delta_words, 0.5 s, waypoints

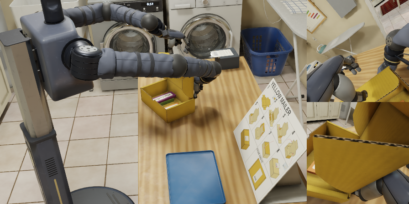R 119 1027 1599, -19 98 -8, -35 1 94, 15, tips 15 32 125, 24 62 125, 6 62 126, -10 40 66, -22 39 60. L 68 805 1633, 14 99 7, -88 16 -45, 50, tips 15 -14 124, 24 -79 126, 6 -79 126, -10 -40 66, -22 -39 59. Base. Camera 1084, -4 55 84, 100 7 0

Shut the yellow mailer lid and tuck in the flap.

R right 0 tipaway 0 open 1t500500500i500500500m500500500r500500500l500500500 L left 13 down 52 near 8 tipnear 4 tipleft 8t500500500m500500500r500500500l500500500
